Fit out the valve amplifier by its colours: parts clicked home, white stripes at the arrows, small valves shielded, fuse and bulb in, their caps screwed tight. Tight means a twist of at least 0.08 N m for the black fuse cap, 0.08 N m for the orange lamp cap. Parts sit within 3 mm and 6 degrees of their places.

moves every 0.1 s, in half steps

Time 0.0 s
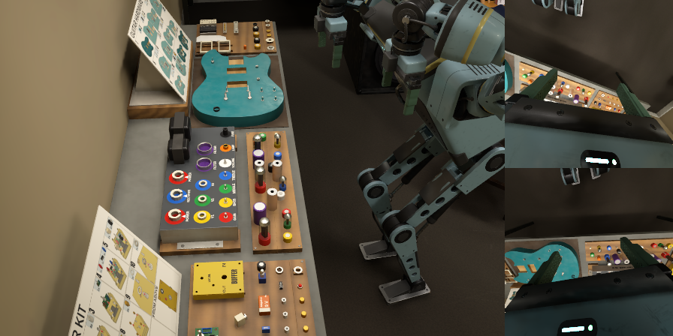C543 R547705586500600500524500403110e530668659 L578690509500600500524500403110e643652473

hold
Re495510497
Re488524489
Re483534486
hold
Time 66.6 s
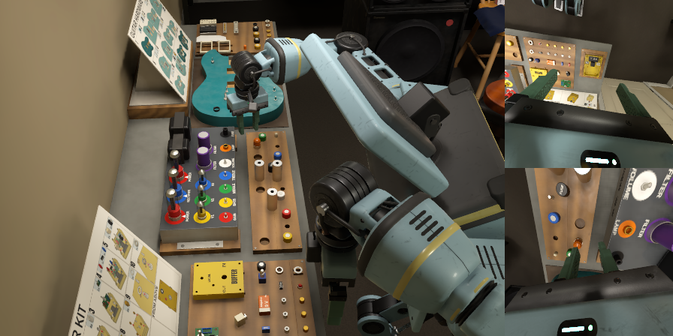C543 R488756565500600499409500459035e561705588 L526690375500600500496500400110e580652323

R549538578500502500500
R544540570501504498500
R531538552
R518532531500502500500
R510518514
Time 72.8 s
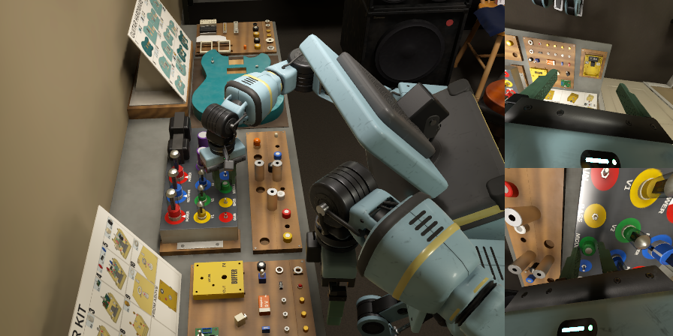C543 R473758509500600500412500453033e527703565 L526690375500600500496500400110e580652323

R521454494500486500503
R542462487500474500500
R569478479498470499500e520482521
R591494472498470499500
R602506469501468498500
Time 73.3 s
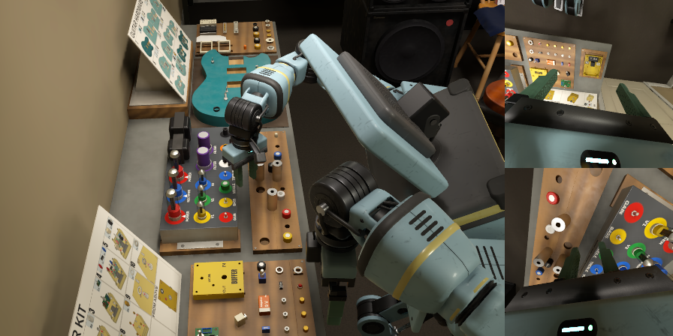C543 R490752504500600499426499433036e532699569 L526690375500600500496500400110e580652323

R600514468501468498500
R598520469500468500500
R588524472498470499500
R567524479499470497500
R543522486499472497500e498504499
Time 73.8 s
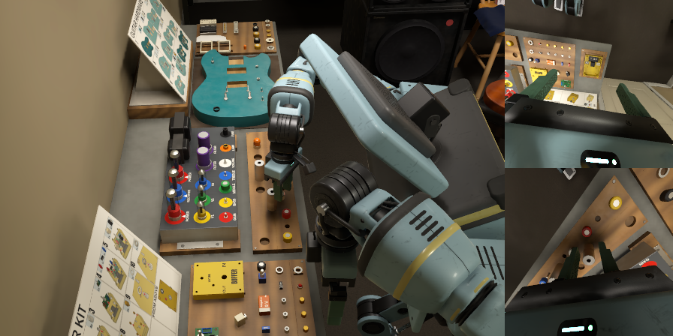C543 R513757497500600500449500414036e534702572 L526690375500600500496500400110e580652323

R522514493498482499500
R507506497500494500500
hold
R500500500
R500502500
R500520500
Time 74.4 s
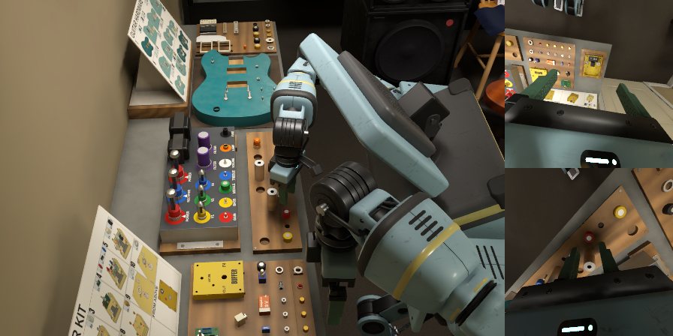C543 R514759496500600500454500411036e534702572 L526690375500600500496500400110e580652323

R500542500
R499558502
R497566501
R500556500
R500538500
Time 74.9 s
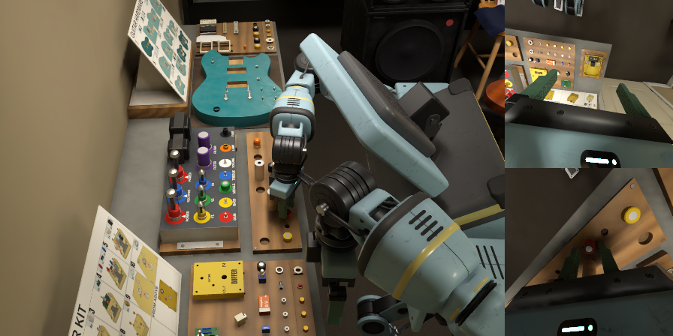C543 R514773496501600500453500412036e533710571 L526690375500600500496500400110e580652323

R500518500
hold
hold
R500500500500500500476
hold
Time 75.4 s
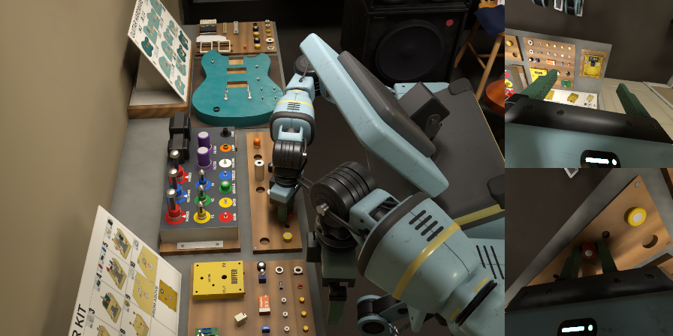C543 R514776496500600500453500412026e533711571 L526690375500600500496500400110e580652323

hold
hold
R500496500
R500478500e500484500
R498458499e501470503
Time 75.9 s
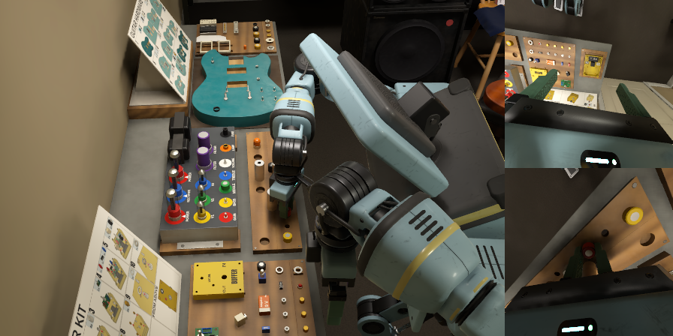C543 R514772496500600500453500412023e533710571 L526690375500600500496500400110e580652323

R494436498
R486418496
R466418487
R444430480
R426450475
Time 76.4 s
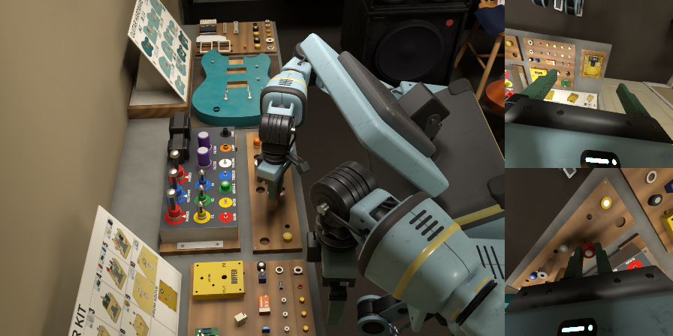C543 R505752493501600500454500411023e530700568 L526690375500600500496500400110e580652323

R413468471e462480456
R410486469e463488451
R408500468e462496446
R415514470
R424524473
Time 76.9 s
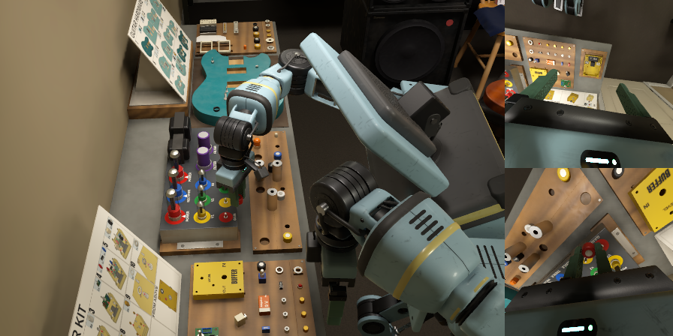C543 R481751484501600500454500411023e520698553 L526690375500600500496500400110e580651323

R445532482
R468530491
R488520497
hold
hold
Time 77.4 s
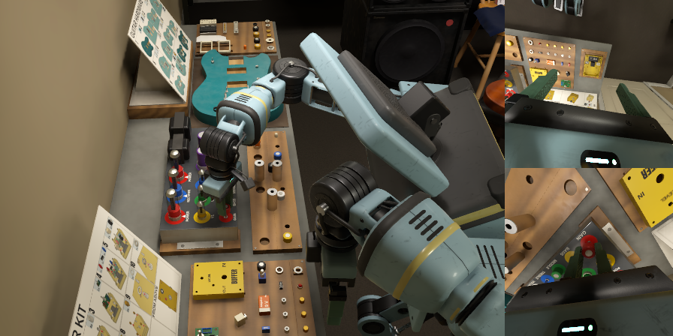C543 R475756482501600500454500411023e516701548 L526690375500600500496500400110e580651323

hold
R499508502
R497514501
R498520499
R500522500
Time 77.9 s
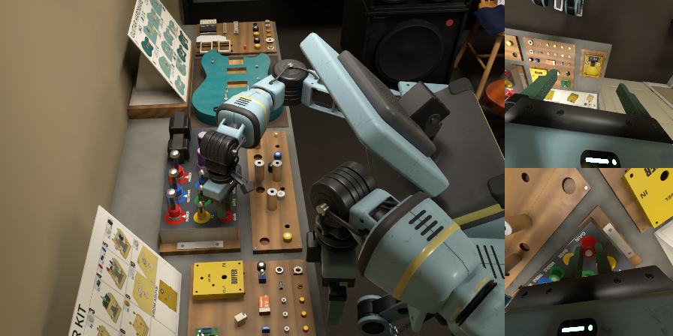C543 R474759482501600500453500411023e516703548 L526690375500600500496500400110e580651323

R502524501
R500524500
R500526500
R500534500500498500500
R502536501
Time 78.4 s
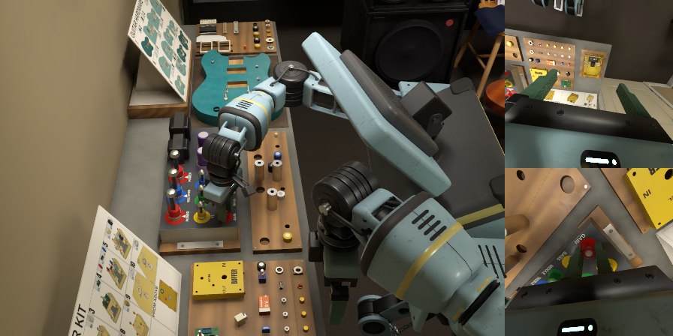C543 R474761482499600500454499411023e516704548 L527690375500600500496500400110e580651323

hold
hold
hold
R500520500
R500506500499500497510
R500504500
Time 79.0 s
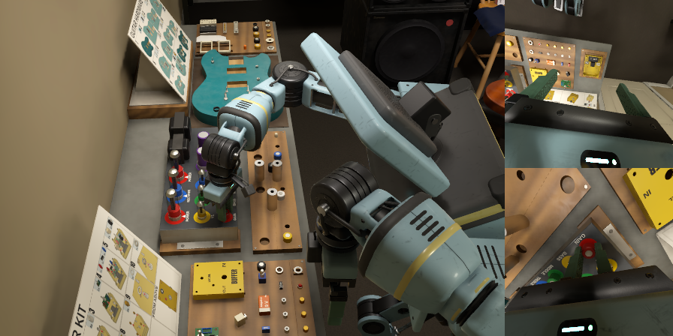C543 R474761482500600499454499411024e516704548 L526690375500600500496500400110e580651323

R500502500
hold
R500494500
R500478500
R503460499
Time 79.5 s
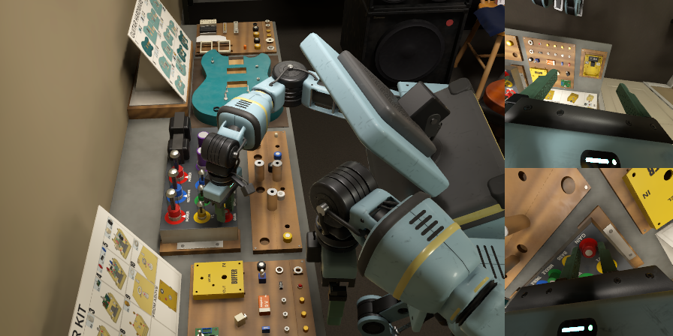C543 R474760482500600499454499411033e516703548 L526690375500600500496500400110e580651323

R519460496500500500503
R542474492
R568498488e511490519
R587518486e511496519
R596532482
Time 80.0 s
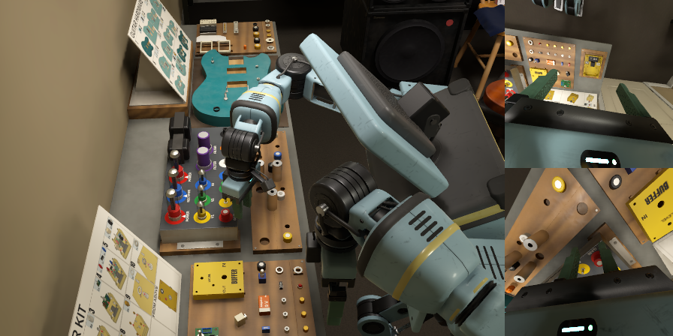C543 R488756480500600500454500411036e519700552 L526690375500600500496500400110e580652323

R597538481
R593546483
R583544483
R565538488
R543528493
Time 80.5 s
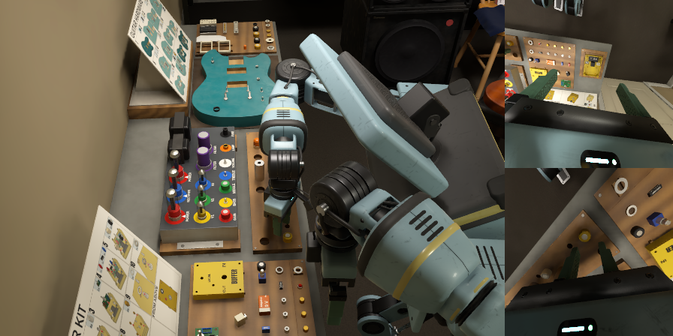C543 R512767476500600500454499411036e519706553 L526690375500600500496500400110e580652323

R521516494
hold
R500500500
hold
R499502502e500494500
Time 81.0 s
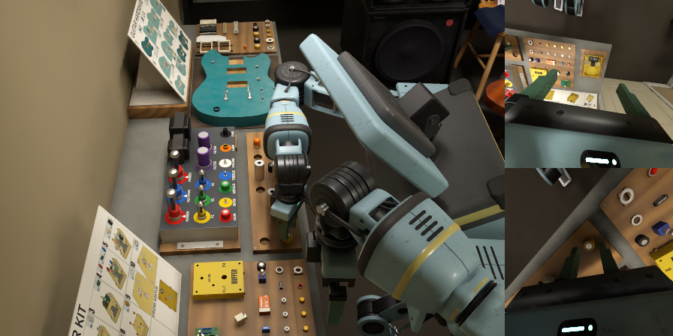C543 R514769475500600499454500411036e518707553 L526690375500600500496500400110e580652323

R499516502
R499530502
R499532502
R500526500
R500516500
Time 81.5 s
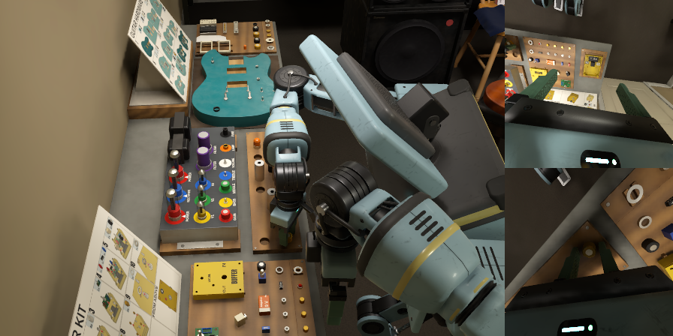C543 R514776475500600499454500411036e518710553 L526690375500600500496500400110e580652323

hold
hold
R500500500500500500476
hold
hold
hold
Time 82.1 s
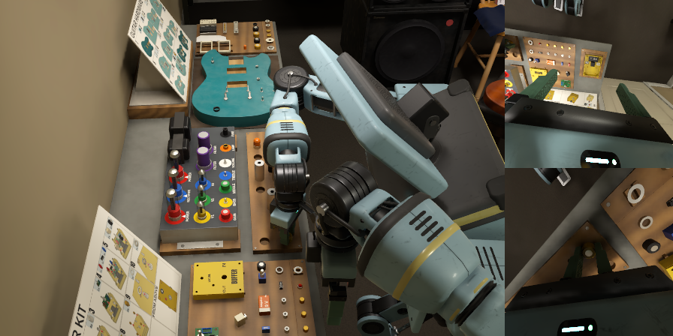C543 R514776475500600499454500411023e518711553 L526690375500600500496500400110e580652323

R500496500
R500478500
R499460502
R492454504
R482454509
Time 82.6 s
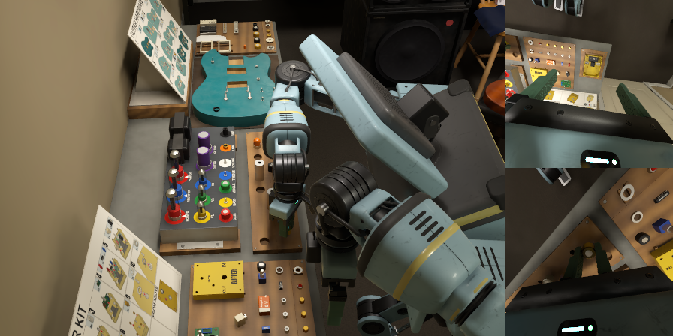C543 R513767476500600499454499411023e519707553 L526690375500600500496500400110e580652323

R458456520
R437460530e514474519
R424464538e513476516
R419468542
R414472543
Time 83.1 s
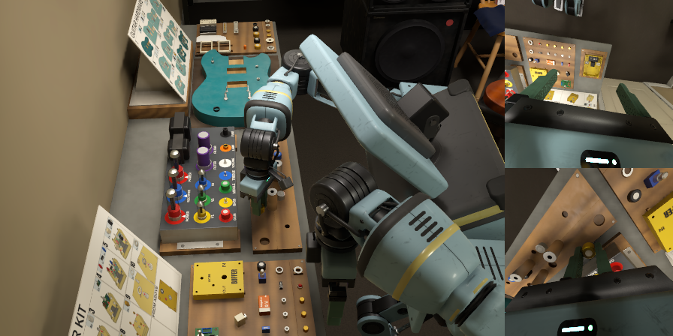C543 R494757486500600499454499411023e522701558 L526690375500600500496500400110e580652323

R414476543
R417484541
R424492538
R445506528
R466516516
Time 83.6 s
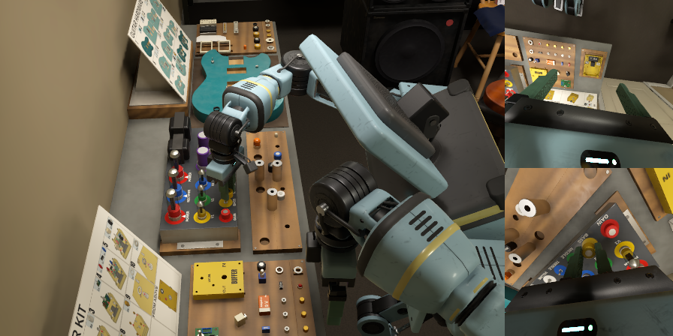C543 R475755495501600499454499411023e522701558 L526690375500600500496500400110e580652323

R483514508
hold
hold
hold
R501506498
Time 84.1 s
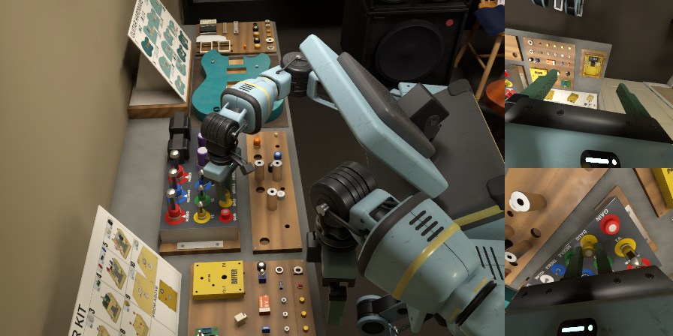C543 R473756496500600499454499411023e522702557 L526690375500600500496500400110e580652323

R501512498e502496501
R500520500
R500522500
R500524500
R500524500
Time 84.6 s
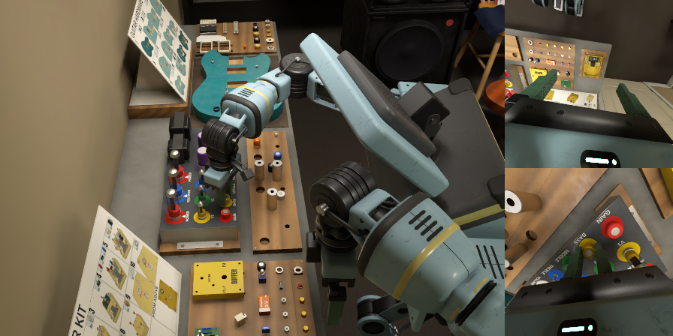C543 R473761496500600499454499411023e521703557 L526690375500600500496500400110e580651323

R500526500
R502534501
R502536501
hold
hold
hold
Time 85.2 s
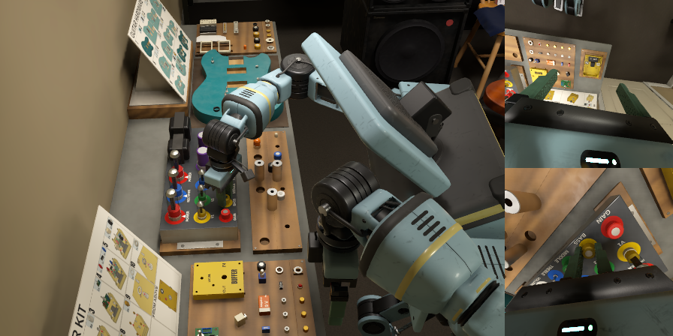C543 R473761496499600499453499412023e521704557 L527690375500600500496500400110e580651323

R502518501
R503506499499498497510
R503504499
R500498500500500500500
hold
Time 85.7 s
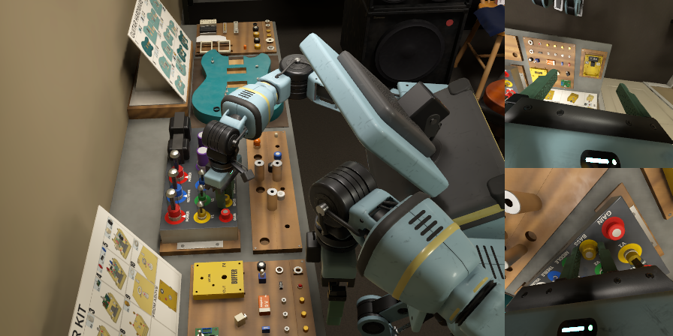C543 R474762496500600499454499411033e521704557 L526690375500600500496500400110e580651323

R498494499
R498478499
R502458501500498500500
R518454509500486500503
R537462517500472500500
